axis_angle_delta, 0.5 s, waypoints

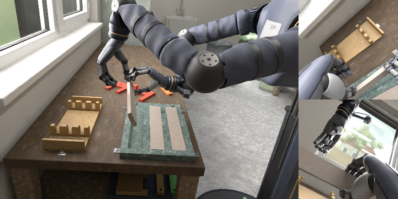R 575 11 991, 88 24 -42, 42 3 91, 39, tips 14 19 124, 22 72 125, 4 73 125, -12 74 122, -25 53 107. L 605 118 1052, -43 -2 -90, -90 -5 43, 27, tips 15 -26 125, 21 -68 125, 4 -68 125, -12 -69 122, -28 -70 109. Base. Camera 484 848 1325, 3 -91 -42, -100 -6 6

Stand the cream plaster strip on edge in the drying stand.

right position: 0.0 0.0 0.1; rotation: 1.00 0.05 -0.02 0.4; gripper: 2.4; thumb: 0.5 3.9 -1.4; index: -0.1 -2.1 -0.6; middle: 0.1 -1.3 -0.4; ring: 0.0 -0.6 -0.1
left position: -2.9 -0.4 -4.9; rotation: -0.01 0.00 1.00 5.1; gripper: 2.9; thumb: 0.0 0.1 0.0; index: 0.0 -0.1 0.0; middle: 0.0 -0.1 0.0; ring: 0.0 -0.1 0.0; little: 0.0 -0.1 0.0
base: 0.0 0.0 0.0
